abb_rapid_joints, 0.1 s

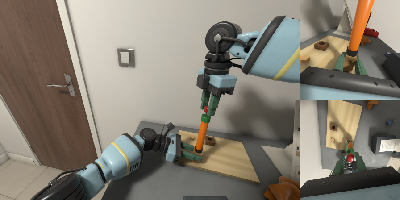R joints 145 28 -94 74 -72 103 -52, 579 -188 256, 0 -1 -100, -99 -14 0, 31. L joints 94 -4 -66 43 133 -58 93, 575 -189 51, -19 -96 -19, -98 19 0, 28. Torso joints 354. Base. Camera 224 0 465, 90 0 -45, 0 -100 0
T_ROB_R: MoveAbsJ [144.7,28.4,-94.2,73.9,-71.9,103.1,-51.6], vmax, fine, tool0;
T_ROB_R: g_MoveTo 30.7;
T_ROB_L: MoveAbsJ [94.0,-4.1,-66.1,43.3,132.8,-58.4,92.6], vmax, fine, tool0;
T_ROB_L: g_MoveTo 28.1;
Set_torso [354.0];
Set_base [0.0,0.0,0.0];

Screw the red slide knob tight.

T_ROB_R: MoveAbsJ [143.0,28.4,-91.3,73.8,-74.0,104.5,-76.7], vmax, fine, tool0;
T_ROB_L: MoveAbsJ [94.0,-4.1,-66.1,43.1,132.7,-58.4,92.5], vmax, fine, tool0;
T_ROB_L: g_MoveTo 0.0;
Set_base [-0.1,-0.2,0.0];
